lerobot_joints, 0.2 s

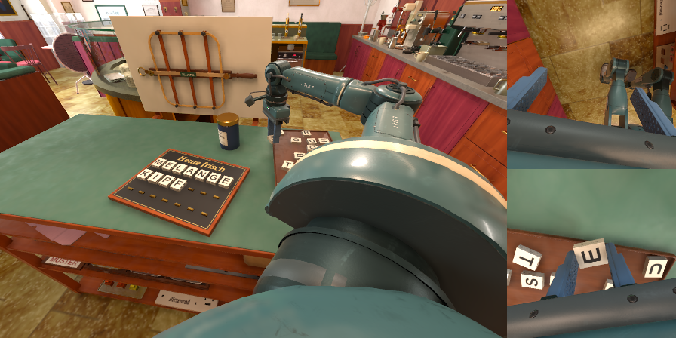R joints 58 91 -54 83 -90 93 -63, 361 -599 62, 0 0 -100, 82 -57 0, 37. L joints 4 111 16 124 119 -94 37, 309 349 190, 0 0 -100, 0 -100 0, 110. Torso joints 265. Base. Head -55 40. Camera 78 -70 412, 44 -63 -64, -82 -57 0
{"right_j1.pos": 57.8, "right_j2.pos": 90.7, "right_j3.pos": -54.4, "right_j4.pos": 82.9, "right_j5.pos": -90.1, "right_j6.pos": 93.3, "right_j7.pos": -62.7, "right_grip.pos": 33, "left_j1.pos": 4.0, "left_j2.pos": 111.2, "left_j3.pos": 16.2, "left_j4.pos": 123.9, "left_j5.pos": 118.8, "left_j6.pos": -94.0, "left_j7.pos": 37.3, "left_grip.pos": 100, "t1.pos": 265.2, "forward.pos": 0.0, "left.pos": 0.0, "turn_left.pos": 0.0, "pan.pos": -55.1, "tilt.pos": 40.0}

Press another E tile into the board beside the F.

{"right_j1.pos": 57.2, "right_j2.pos": 90.9, "right_j3.pos": -53.9, "right_j4.pos": 90.5, "right_j5.pos": -89.2, "right_j6.pos": 93.6, "right_j7.pos": -72.2, "right_grip.pos": 25, "left_j1.pos": 4.0, "left_j2.pos": 111.2, "left_j3.pos": 16.2, "left_j4.pos": 123.9, "left_j5.pos": 118.8, "left_j6.pos": -94.0, "left_j7.pos": 37.3, "left_grip.pos": 100, "t1.pos": 265.2, "forward.pos": 0.1, "left.pos": 0.0, "turn_left.pos": 0.0, "pan.pos": -55.1, "tilt.pos": 40.0}
